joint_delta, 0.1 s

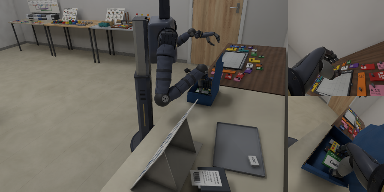R joints -10 31 -19 136 44 -80 -28, 305 -111 821, 0 0 -100, 39 92 0, 53, tips 16 12 124, 21 79 125, 4 80 125, -12 79 121, -28 90 109. L joints -17 32 31 134 41 -50 4, 471 391 1008, 62 0 -79, -79 0 -62, 30, tips 15 -24 124, 21 -69 125, 4 -69 125, -12 -70 122, -27 -72 109. Torso joints 699. Base. Camera 82 -1494 1543, -12 87 -48, 99 10 -6

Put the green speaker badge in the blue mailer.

R479497481444480558463486t500523496i500488498m499492498r499497500l500500500 L499500499499501501499499t500500500i500500500m500500500r500500500l500500500 B500500500
